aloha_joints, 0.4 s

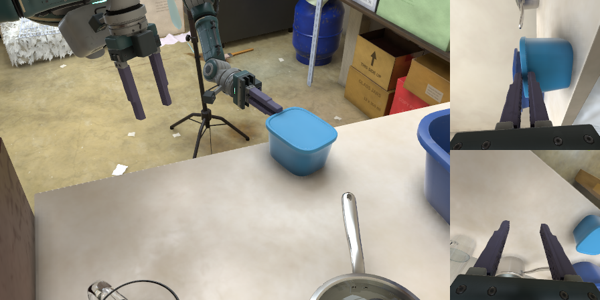R joints 92 4 -85 93 -101 90 -113, 343 52 212, 25 9 -97, -37 93 -1, 50. L joints -40 31 -5 100 61 40 60, 301 341 83, 98 19 0, 0 0 -100, 9. Torso joints 533. Camera 1012 -114 667, -70 32 -64, 43 90 -1
[-0.698, 0.545, -0.091, 1.744, 1.059, 0.696, 1.049, 0.11, 1.614, 0.064, -1.482, 1.628, -1.770, 1.565, -1.966, 0.63, 0.533]

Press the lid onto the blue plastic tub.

[-0.701, 0.546, -0.087, 1.749, 1.064, 0.687, 1.047, 0.30, 1.614, 0.065, -1.482, 1.628, -1.770, 1.565, -1.966, 0.63, 0.533]
